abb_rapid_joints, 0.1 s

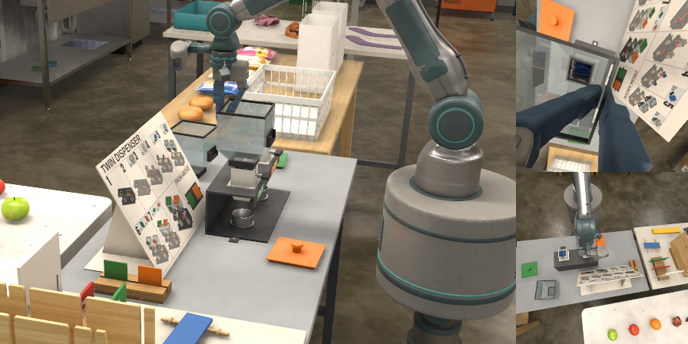R joints -8 28 93 0 59 88, 592 75 297, -1 -1 -100, 99 17 -1, 3. Torso joints 203. Base. Camera -145 1697 888, 34 -86 -38, -92 -38 4
MoveAbsJ [-7.7,28.0,93.4,-0.3,59.0,88.1], vmax, fine, tool0;
g_MoveTo 2.6;
Set_torso [203.4];
Set_base [0.0,0.0,0.0];

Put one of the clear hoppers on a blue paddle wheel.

MoveAbsJ [-7.7,28.4,93.7,-0.3,58.6,88.1], vmax, fine, tool0;
g_MoveTo 0.5;
Set_base [0.1,-0.2,0.0];
